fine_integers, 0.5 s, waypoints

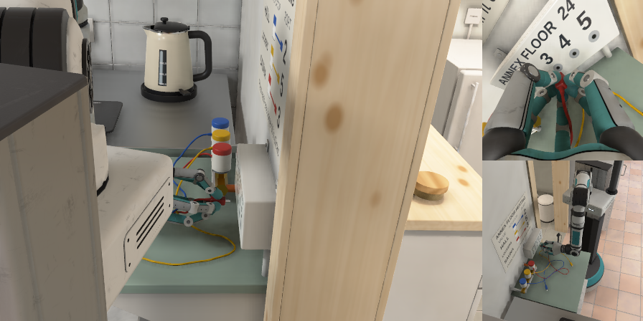R 484 -71 98, 25 -94 -21, 5 23 -97, 7, tips 0 -17 144, 12 -1 145, 5 7 142, -5 6 143, -11 -2 145. Base. Camera -324 -282 625, 87 18 -46, 23 -97 6
48398,-7074,9767,-1702,22730,-18020,667,0,-1734,14409,1225,-101,14516,544,682,14217,-490,624,14292,-1066,-182,14451,0,0,0

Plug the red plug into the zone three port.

48732,-8116,9719,-2177,22783,-18152,2375,0,947,12464,-2655,853,10855,-1447,-1915,11220,1523,-2165,11093,2636,740,10947,10,0,0
